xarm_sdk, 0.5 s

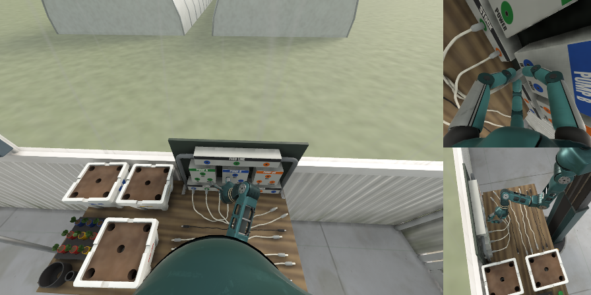R 495 -78 954, 67 -1 -74, 35 -88 33, 15, tips 0 -11 154, 17 10 153, -15 9 153. Base. Camera 108 -8 1694, 67 -7 -74, -10 -100 0
arm.set_servo_cartesian([494.9, -78.0, 954.1, 155.9, -35.6, 36.4])
arm.set_gripper_position(89)
arm.move_thumb(0.0, -11.3, 153.6)
arm.move_index(17.0, 9.8, 152.8)
arm.move_middle(-14.8, 8.6, 153.4)
base.move(0.0, 0.0, 0.0)

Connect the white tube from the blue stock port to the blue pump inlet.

arm.set_servo_cartesian([501.4, -79.0, 954.4, 154.8, -36.9, 41.3])
arm.set_gripper_position(3)
arm.move_thumb(0.0, 3.0, 146.4)
arm.move_index(16.6, 10.3, 152.8)
arm.move_middle(4.4, -1.6, 142.9)
base.move(0.1, 0.0, 0.0)
